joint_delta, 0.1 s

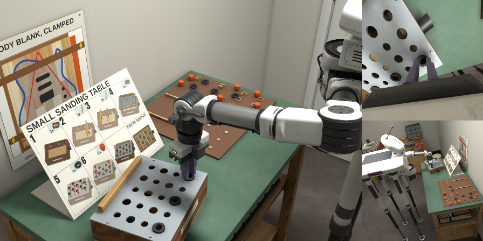R joints -110 103 95 112 80 80 9, 512 373 966, 0 0 -100, -17 -99 0, 19. Torso joints 687. Base. Camera 19 1117 1758, 47 -68 -57, -82 -57 0

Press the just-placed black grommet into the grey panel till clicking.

R500499501500501500500500
